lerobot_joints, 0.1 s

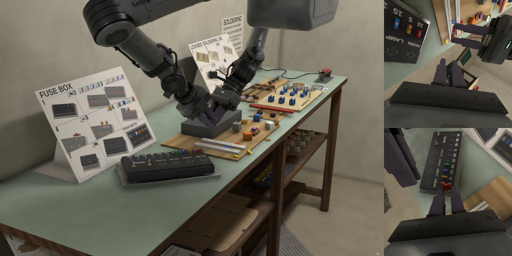R joints 55 43 -125 123 11 -37 -127, 259 -16 130, 29 61 -74, 89 -46 -3, 18. L joints 67 46 -115 121 -32 0 -56, 220 51 163, -30 -61 -74, -32 -66 68, 14. Torso joints 631. Base. Camera -436 1377 649, 45 -83 -33, -88 -48 1
{"right_j1.pos": 55.1, "right_j2.pos": 42.8, "right_j3.pos": -124.7, "right_j4.pos": 123.1, "right_j5.pos": 10.8, "right_j6.pos": -36.7, "right_j7.pos": -126.7, "right_grip.pos": 19, "left_j1.pos": 66.6, "left_j2.pos": 46.4, "left_j3.pos": -115.2, "left_j4.pos": 120.7, "left_j5.pos": -32.3, "left_j6.pos": -0.4, "left_j7.pos": -56.1, "left_grip.pos": 15, "t1.pos": 631.0, "forward.pos": 0.0, "left.pos": 0.0, "turn_left.pos": 0.0}

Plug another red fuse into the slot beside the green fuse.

{"right_j1.pos": 51.6, "right_j2.pos": 44.1, "right_j3.pos": -123.4, "right_j4.pos": 123.4, "right_j5.pos": 14.7, "right_j6.pos": -35.2, "right_j7.pos": -134.1, "right_grip.pos": 15, "left_j1.pos": 66.4, "left_j2.pos": 45.9, "left_j3.pos": -114.9, "left_j4.pos": 120.0, "left_j5.pos": -32.0, "left_j6.pos": 0.3, "left_j7.pos": -55.9, "left_grip.pos": 15, "t1.pos": 631.3, "forward.pos": 0.0, "left.pos": 0.1, "turn_left.pos": 0.0}
